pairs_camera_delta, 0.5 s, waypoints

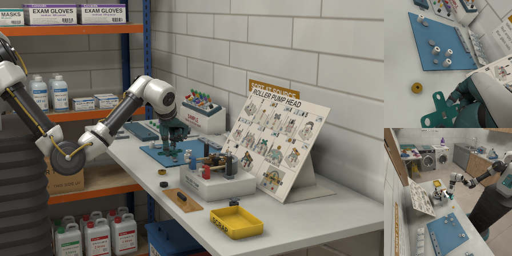R -69 69 1595, 0 97 24, 33 -23 92, 17, tips 15 24 124, 15 67 125, 6 45 63, -10 43 56, -22 42 51. Base. Camera 554, 0 -97 -24

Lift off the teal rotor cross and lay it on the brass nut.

position x=-31 y=+53 z=+90 rotation rx=+0.0 ry=-1.0 rz=-0.1 grip=-16 thumb thumb_x=+1 thumb_y=+16 thumb_z=-4 index index_x=+2 index_y=-15 index_z=-4 middle middle_x=+0 middle_y=+0 middle_z=+0 ring ring_x=+0 ring_y=-1 ring_z=+1 little little_x=+0 little_y=+0 little_z=+0 | base forward=+0 left=+0 turn_left=+0.0
